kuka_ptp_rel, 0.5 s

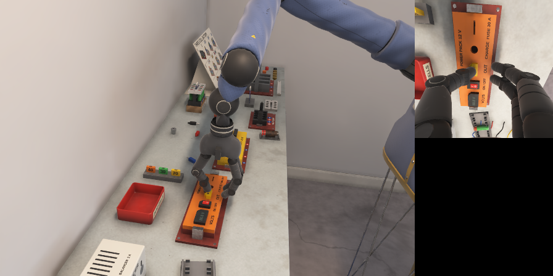R joints 114 6 -115 98 -65 19 7, 723 121 71, 1 0 -100, -99 10 -1, 31, tips 0 -28 176, 15 25 178, -15 24 178. Torso joints 619. Base. Camera 711 946 670, 5 -88 -47, -100 -8 4

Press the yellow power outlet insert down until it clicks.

PTP_REL {A1 -0.68, A2 -0.17, A3 -0.30, A4 -0.29, A5 0.22, A6 -0.51, A7 -0.12}
GRIP(28.1)
SET_thumb({thumb_x 0.0, thumb_y 1.9, thumb_z 0.4})
